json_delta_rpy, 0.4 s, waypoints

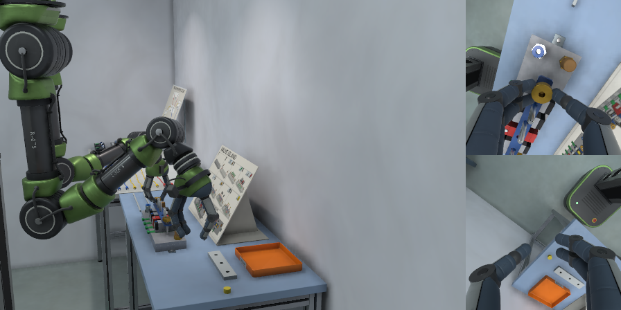R 402 -358 1042, 0 0 -100, -71 70 0, 35, tips 0 -27 145, 12 25 147, -12 25 147. L 430 408 899, -3 -1 -100, 95 31 -3, 20, tips 0 19 145, 12 -19 147, -12 -18 146. Base. Camera 168 -1431 1453, 29 94 -21, 96 -29 0

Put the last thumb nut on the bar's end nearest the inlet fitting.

{"right": {"position": {"x": -0.2, "y": 0.0, "z": 0.1}, "rotation": {"roll": -0.1, "pitch": 0.0, "yaw": 0.0}, "thumb": {"thumb_x": 0.0, "thumb_y": -0.1, "thumb_z": 0.6}, "index": {"index_x": 0.0, "index_y": 0.4, "index_z": 0.2}, "middle": {"middle_x": 0.0, "middle_y": -0.2, "middle_z": 0.2}}, "left": {"position": {"x": 0.3, "y": -0.5, "z": -6.8}, "grip": 0.04, "thumb": {"thumb_x": 0.0, "thumb_y": -11.7, "thumb_z": -3.9}, "index": {"index_x": 0.0, "index_y": 12.0, "index_z": -5.0}, "middle": {"middle_x": 0.0, "middle_y": 8.9, "middle_z": -3.0}}}
